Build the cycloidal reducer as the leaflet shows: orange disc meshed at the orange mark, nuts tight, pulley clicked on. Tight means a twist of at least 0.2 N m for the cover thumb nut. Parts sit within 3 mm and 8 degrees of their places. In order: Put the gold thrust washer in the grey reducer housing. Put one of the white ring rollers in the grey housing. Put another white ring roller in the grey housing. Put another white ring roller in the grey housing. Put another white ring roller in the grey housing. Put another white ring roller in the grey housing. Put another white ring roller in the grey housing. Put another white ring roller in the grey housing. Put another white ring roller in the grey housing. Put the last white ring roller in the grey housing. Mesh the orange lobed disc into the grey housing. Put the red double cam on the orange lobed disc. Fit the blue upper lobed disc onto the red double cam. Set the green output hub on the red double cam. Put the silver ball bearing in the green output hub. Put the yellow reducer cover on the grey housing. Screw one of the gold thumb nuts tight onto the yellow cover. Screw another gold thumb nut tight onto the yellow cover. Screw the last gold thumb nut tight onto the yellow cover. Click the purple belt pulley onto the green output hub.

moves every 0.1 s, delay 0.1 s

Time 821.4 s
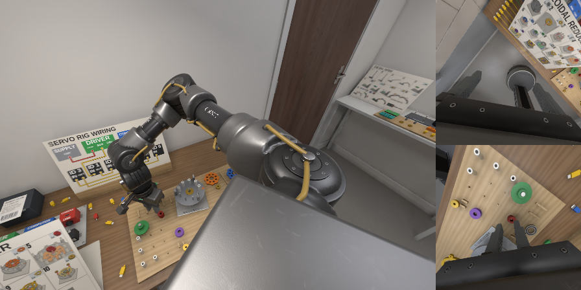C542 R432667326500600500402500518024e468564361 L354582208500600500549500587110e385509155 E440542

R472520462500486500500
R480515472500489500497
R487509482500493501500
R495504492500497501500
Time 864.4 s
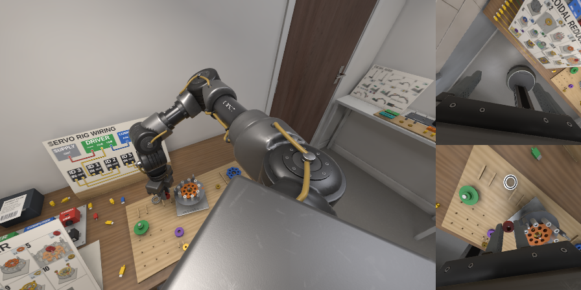C542 R451655349499600500510500599023e499556378 L354582208500600500549500587110e385509156 E440542

R543514527500467500500
R531520519500476500500
R518516512500485500500
R507509505
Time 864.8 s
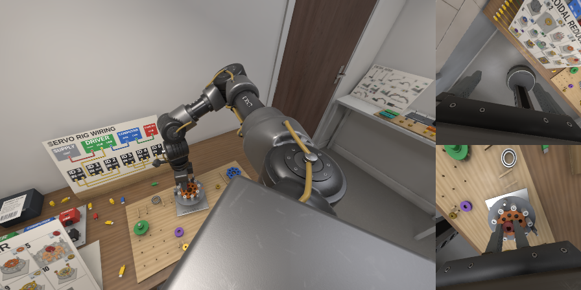C542 R465659358499600500471500596023e512559381 L354582208500600500549500587110e384509155 E440542

R503503502500498500500
hold
hold
R500500500
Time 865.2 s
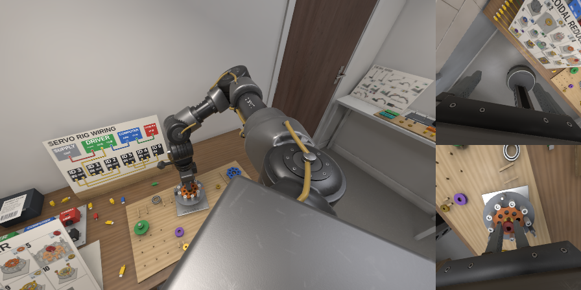C542 R467661359500600500467500594023e514559382 L354582208500600500549500587110e385509155 E440542

hold
R499501500
R499503500
R500505500
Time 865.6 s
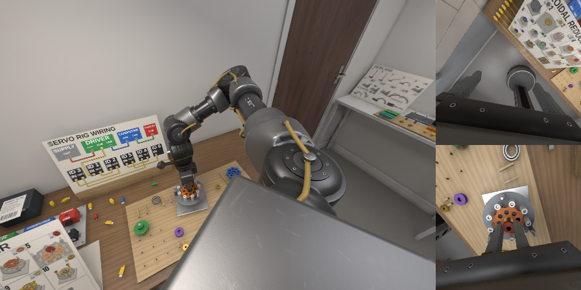C542 R467661359500600499467500595023e514560381 L354582208500600500549500587110e385509155 E440542

R501505500
R501505500
R500505500
R500506499
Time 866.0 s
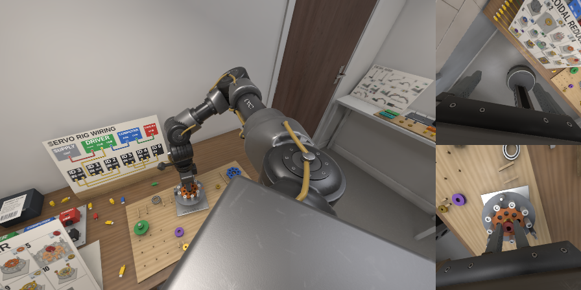C542 R467663359500600499467500595023e513561381 L354582208500600500549500587110e385509155 E440542

R500505499
R500505500
R500506500
R500506500
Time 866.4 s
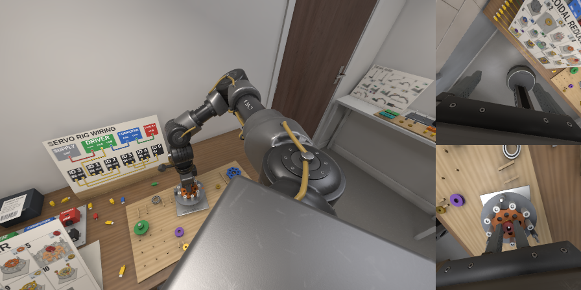C542 R467665359500600500467500595023e513562381 L354582208500600500549500587110e385509155 E440542

R500505500
R501506500
R501507500
hold
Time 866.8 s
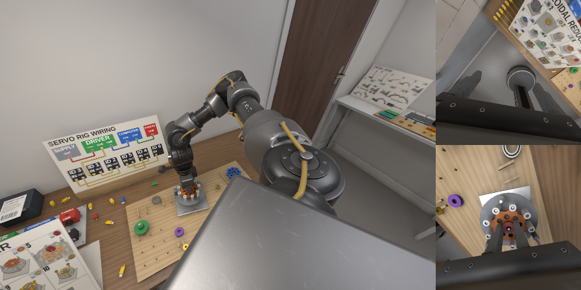C542 R467668359499600500467500595023e513564381 L354582208500600500549500587110e385509155 E440542

hold
hold
R501500500500500500514
R500500500500500499506
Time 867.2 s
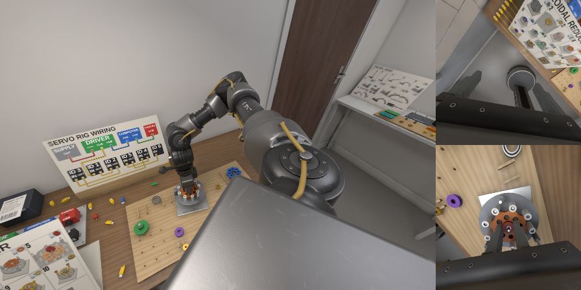C542 R467668359499600500467500595023e512564381 L354582208500600500549500587110e385509155 E440542

hold
hold
hold
hold
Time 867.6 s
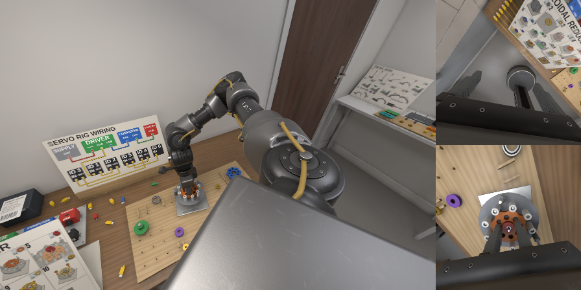C542 R467668359500600500467501595029e512564381 L354582208500600500549500587110e385509155 E440542

hold
hold
R501492500e502492501
R501483500e502487501
R500474500
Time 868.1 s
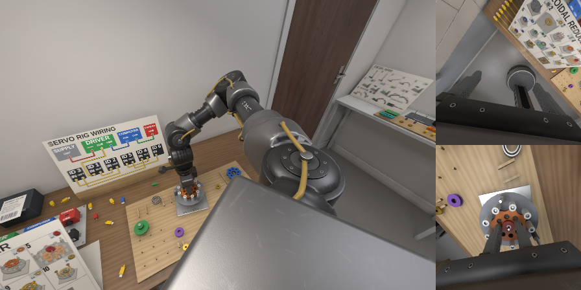C542 R467665359500600500467500595029e512561381 L354582208500600500549500587110e385509155 E440542

R503471501500500500515
R512474508500503500500
R524483516500507500529
R537496525500511500500
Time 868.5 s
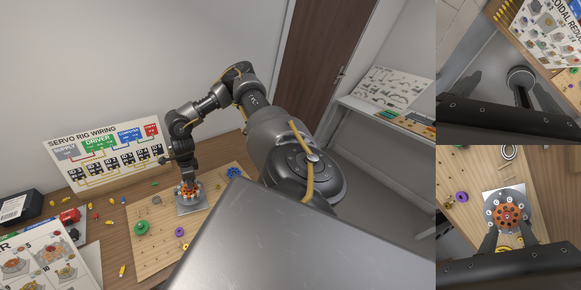C542 R473655364500600500473500596062e521556382 L354582208500600500549500587110e385509156 E440542

R545508531500513500513
R549517533500513500500
R547522532500513500507
R546524531500513500500e539507494
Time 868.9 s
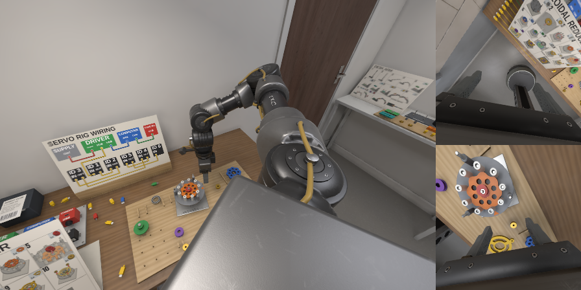C542 R492662377500600499492501600078e541559381 L354582208500600500549500587110e385509155 E440542

R544525530500513500507e533506493
R544524530500513500500e531508492
R546525530501513500506e528508492
R542523529501512500500e522507493
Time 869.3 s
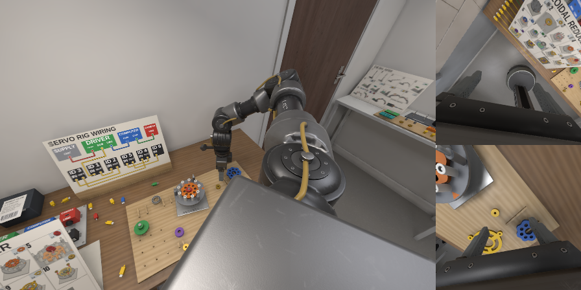C542 R508671388500600499508501600091e554562379 L354582208500600500549500587110e385509155 E440542

R538520526501510500500e517505494
R526514518500507500500e510505496
R517509511500505500500
R507504505
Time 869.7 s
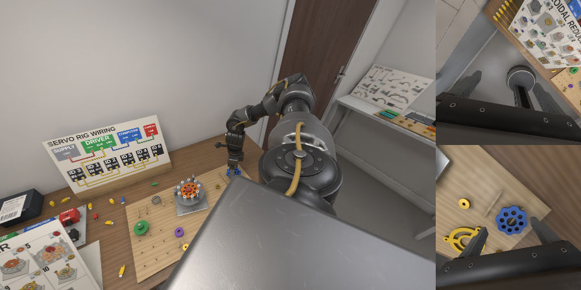C542 R520678396500600499520501598091e558564377 L354582208500600500549500587110e385509155 E440542

R502501502501501500505
hold
hold
R500500500500500500497
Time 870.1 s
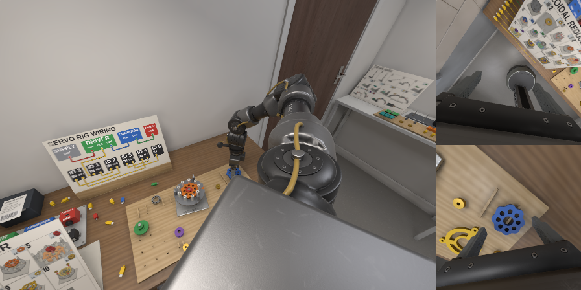C542 R520678397500600500520500598096e559564377 L354582208500600500549500587110e385509155 E440542

hold
hold
hold
R500503499
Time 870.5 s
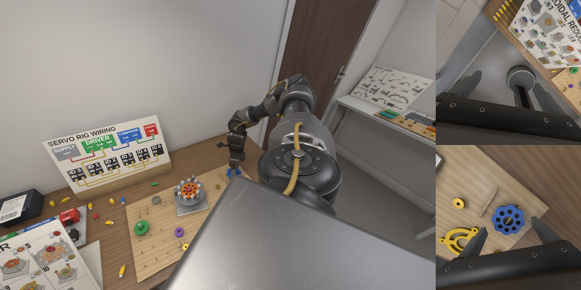C542 R520678397500600500520500598093e559564377 L354582208500600500549500587110e385509155 E440542

R500507499
R500512500
R500514500
R500512500
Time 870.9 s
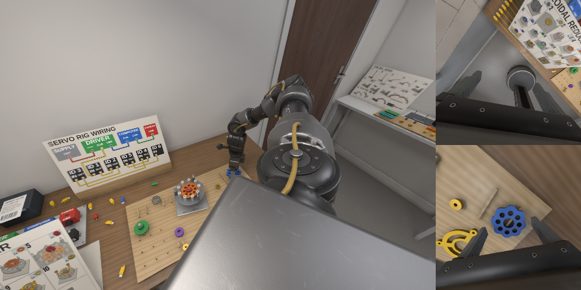C542 R520683396500600500520500598093e556566378 L354582208500600500549500587110e385509155 E440542

R500508500500500500476
R500504500
hold
hold
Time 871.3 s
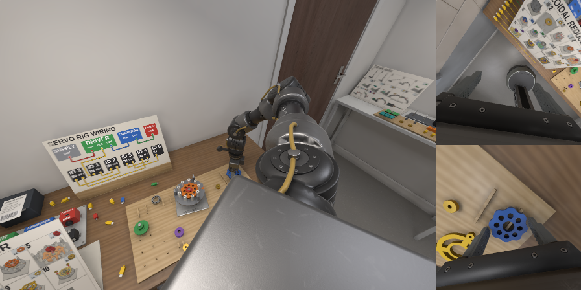C542 R520684397500600500520500598076e555567378 L354582208500600500549500587110e385509155 E440542

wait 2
R500498500500500500493
R499491499
R496483497500500500504
R486475490500499500500
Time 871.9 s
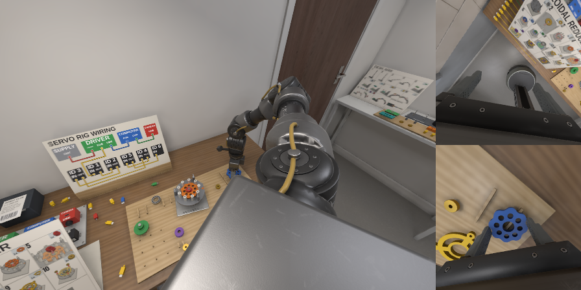C542 R519681396500600500520500598075e557565378 L354582208500600500549500587110e385509155 E440542

R474470482
R463468475500498500500
R458468472500497500500
R455468470
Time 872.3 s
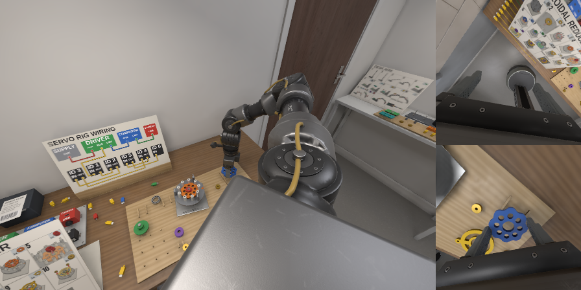C542 R506669387499600500517500599075e555563378 L354582208500600500549500587110e385509155 E440542

R455468469499498499500e470491509
R454470468499497499500
R453474468499497500500
R452483467500497500500
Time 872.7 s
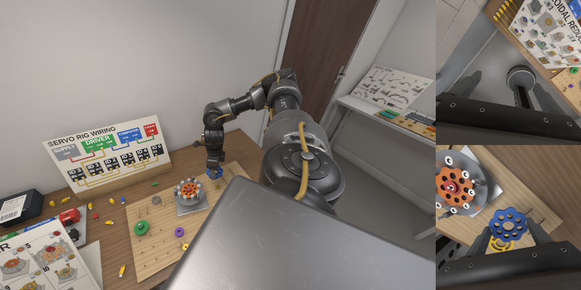C542 R490658376500600500514500599075e541560381 L354582208500600500549500587110e385509155 E440542

R451493466500497500500
R455506469
R462515474499498500500e450507498
R475518483
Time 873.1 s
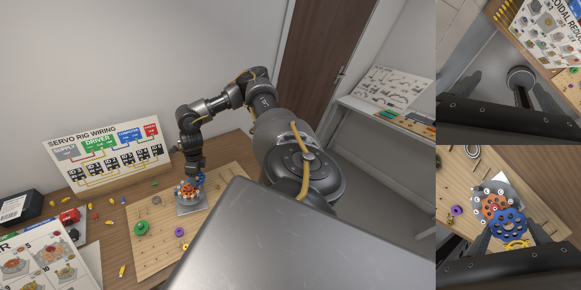C542 R472656363500600500511500599075e520561382 L354582208500600500549500587110e385509155 E440542

R487515490
R496509496
hold
hold
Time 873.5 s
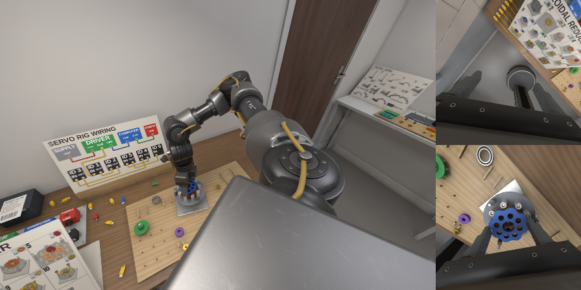C542 R467662359500600499510501600075e515563381 L354582208500600500549500587110e385509155 E440542

hold
hold
R500500501
R501501501500499500500
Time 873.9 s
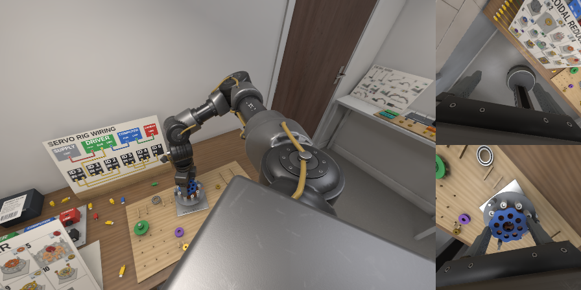C542 R467662359500600499510501600075e515563381 L354582208500600500549500587110e385509155 E440542

R501502501
R501503500
R500504500
R500504500
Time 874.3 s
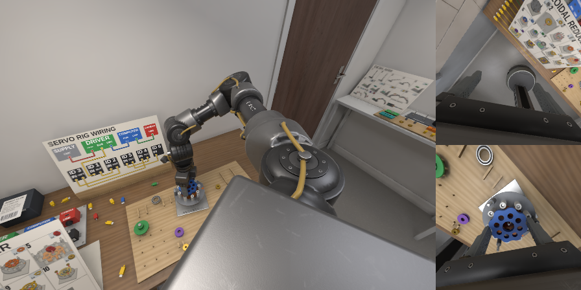C542 R467663359500600499509501600075e515564381 L354582208500600500549500587110e385509155 E440542

R500503500
hold
hold
hold
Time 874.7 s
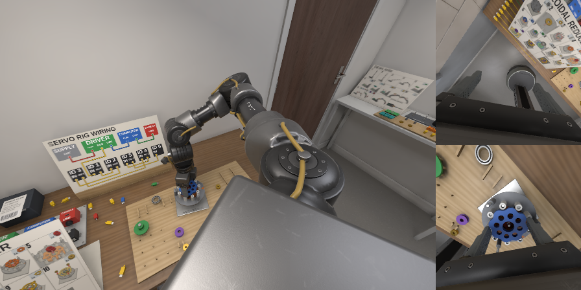C542 R467664359500600499509501600075e515565381 L354582208500600500549500587110e385509155 E440542

R500500500500500500514
R500500500500500500506
hold
hold
hold
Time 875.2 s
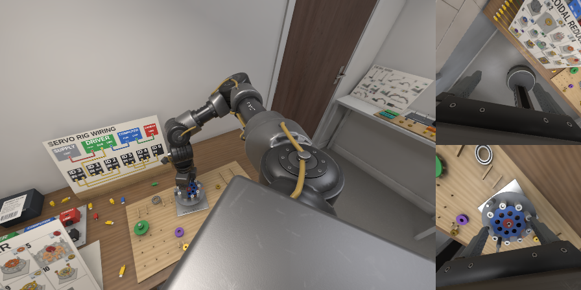C542 R467664359500600499509501600081e515565381 L354582208500600500549500587110e385509155 E440542

hold
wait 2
R500491500
R499482499500500500494
R492476495
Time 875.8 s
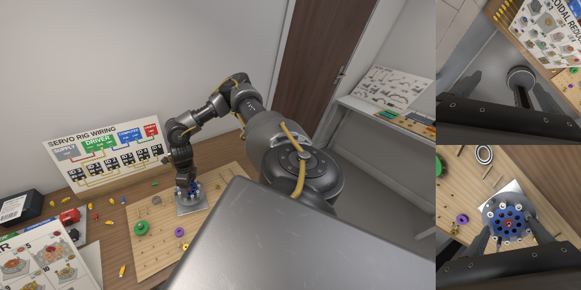C542 R467661359500600499509501600081e516563381 L354582208500600500549500587110e385509155 E440542

R483476489500500500478
R468485481
R454496473500500499485
R447506469e437503482
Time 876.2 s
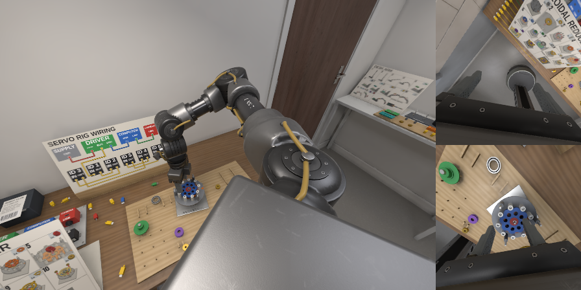C542 R457654354499600499509501600052e503561379 L354582208500600500549500587110e384509155 E440542

R446512468500500500496
R449517468
R451522469
R452525470
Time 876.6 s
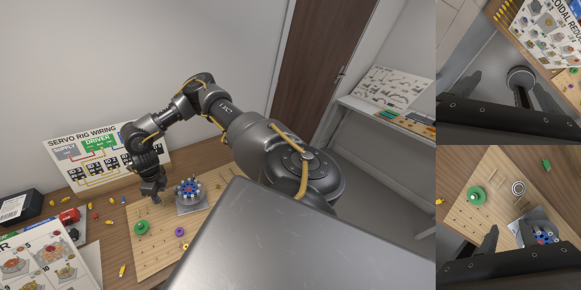C542 R437659341500600499509501600043e480565369 L354582208500600500549500587110e385508155 E440542

R452527471501500501495
R454525473
R459523475
R470517482500500500500
